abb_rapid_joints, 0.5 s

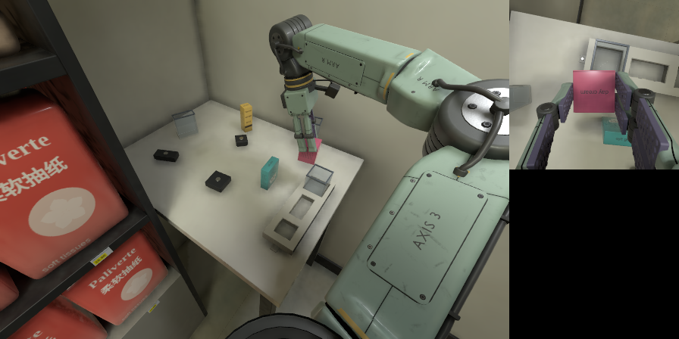R joints 34 116 -91 87 -74 107 149, 747 40 159, -4 -32 -95, -99 12 0, 46. Torso joints 619. Base. Head 18 45. Camera 234 26 531, 68 22 -70, 31 -95 0
MoveAbsJ [33.7,116.1,-91.2,87.0,-73.6,106.6,148.7], vmax, fine, tool0;
g_MoveTo 45.7;
Set_torso [618.5];
Set_base [0.0,0.0,0.0];
Set_head [18.2,44.5];

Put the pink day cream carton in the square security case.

MoveAbsJ [37.5,116.9,-90.8,89.8,-69.7,107.1,158.8], vmax, fine, tool0;
g_MoveTo 42.0;
Set_head [18.3,44.5];
